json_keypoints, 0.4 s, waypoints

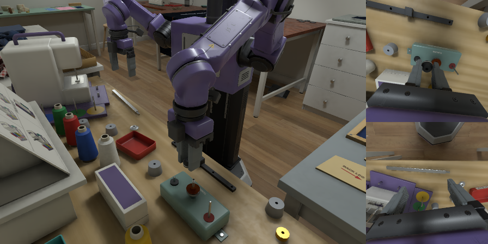R 379 -190 163, 0 0 -100, 0 100 0, 94. L 595 313 126, 0 0 -100, 18 98 0, 26. Base. Camera 932 574 498, -65 -54 -53, -64 77 1
{"right": {"points": [378.5, -190.1, 283.1, 378.7, -247.3, 163.2, 378.4, -133.3, 163.1]}, "left": {"points": [594.6, 312.9, 246.0, 599.0, 336.0, 126.1, 590.5, 290.8, 125.9]}, "base": [0.0, 0.0, 0.000]}

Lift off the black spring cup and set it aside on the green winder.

{"right": {"points": [378.6, -190.4, 283.1, 378.8, -247.5, 163.1, 378.5, -133.5, 163.1]}, "left": {"points": [583.2, 295.6, 185.8, 586.8, 315.7, 65.8, 579.3, 275.8, 65.7]}, "base": [-0.3, 0.0, 0.000]}
